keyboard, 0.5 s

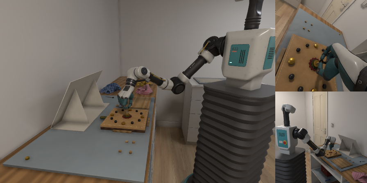R -60 346 818, -1 100 -2, -49 -2 -87, 4, tips 17 33 107, 18 59 108, 7 44 65, -10 42 58, -22 41 53. Base. Camera 434, 0 28 96, 100 0 0

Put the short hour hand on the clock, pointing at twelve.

> a2 f1 x4 B 1 0 0.0
